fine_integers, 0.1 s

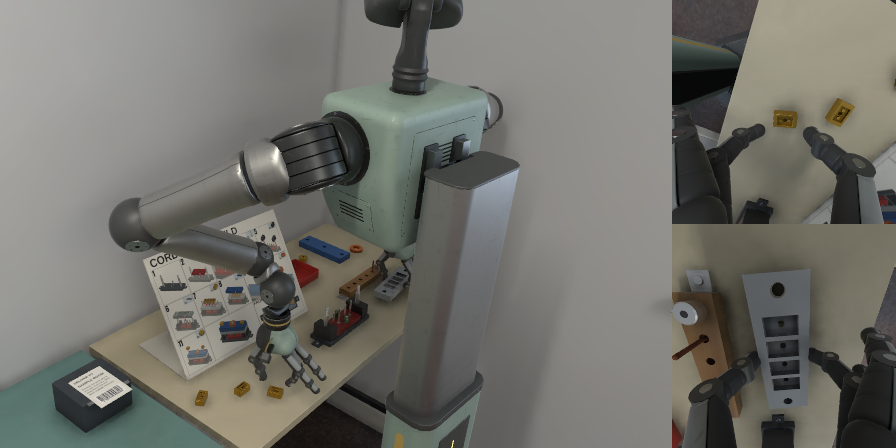R 309 -424 38, -2 0 -100, -98 -20 2, 49, tips 0 -34 145, 23 88 139, 0 33 146, -23 87 140. L 206 155 53, -3 -1 -100, 89 46 -3, 44, tips 0 32 145, 23 -101 130, 0 -30 147, -23 -102 129. Base. Camera -629 968 1018, 58 -68 -44, -73 -68 8
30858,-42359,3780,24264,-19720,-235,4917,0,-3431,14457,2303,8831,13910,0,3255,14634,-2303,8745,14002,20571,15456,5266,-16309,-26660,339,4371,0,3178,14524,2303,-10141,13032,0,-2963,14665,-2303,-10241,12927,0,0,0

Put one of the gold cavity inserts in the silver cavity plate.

29242,-39648,6243,24175,-19844,-284,3455,0,-744,13656,2303,8223,14216,0,-598,13133,-2303,8033,14411,20531,15511,5263,-16314,-26671,360,4394,0,3171,14532,2303,-10227,12947,0,-2998,14672,-2303,-10233,12936,13,7,0
